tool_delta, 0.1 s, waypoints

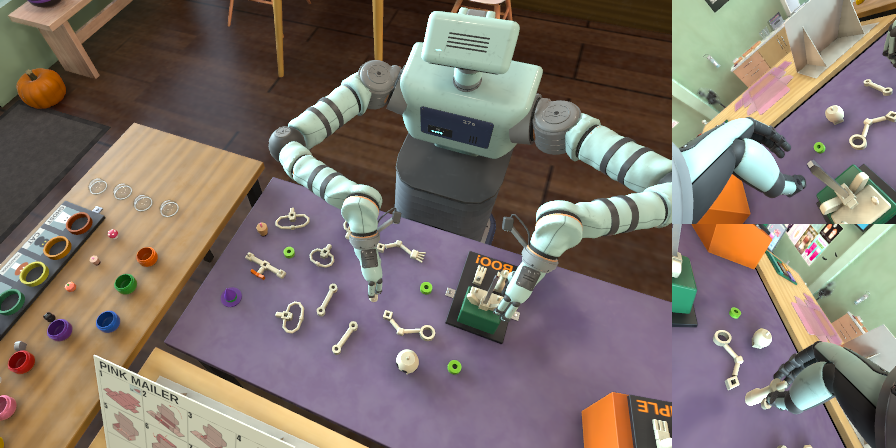R 22 962 486, 0 100 -1, 9 -1 -100, 15, tips 12 25 105, 18 53 106, 3 52 106. L 283 901 408, -14 99 7, 42 -1 91, 35, tips 12 -16 104, 18 -63 105, 4 -64 106. Base. Camera 1098, -6 82 56, 100 7 0

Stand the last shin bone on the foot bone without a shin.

R544477498501501495486t501508497i499491497m501498499 L508475473500489499499t500500500i500500500m500500500 B500501500
